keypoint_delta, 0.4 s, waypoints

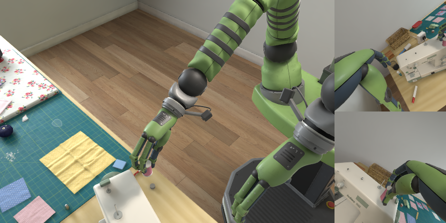R -67 660 467, -31 89 -34, -60 -45 -65, 26, tips 15 22 147, 23 62 144, 6 63 144. L 179 538 302, 0 100 0, 82 0 58, 118, tips 15 27 141, 23 -110 144, 6 -110 144. Camera 1041, -2 70 71, 100 3 0

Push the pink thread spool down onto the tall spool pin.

R425488409489493490507506509t500506500i499494498m500497499 L500500500
